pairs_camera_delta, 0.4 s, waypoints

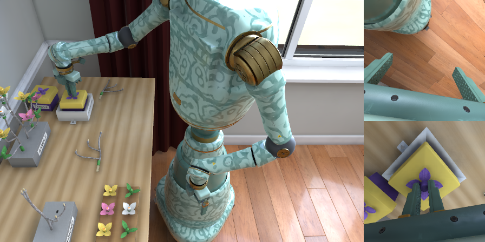R -497 -127 1334, -4 72 69, 89 34 -31, 14. L 57 321 1195, -3 71 70, 45 64 -62, 110. Base. Camera 1752, 4 -72 -70

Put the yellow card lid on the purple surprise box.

R: position x=+0 y=+6 z=+5 rotation rx=+0.0 ry=-0.1 rz=+0.1 grip=-3 | L: position x=+0 y=+0 z=+0 | base forward=+0 left=+0 turn_left=+0.0
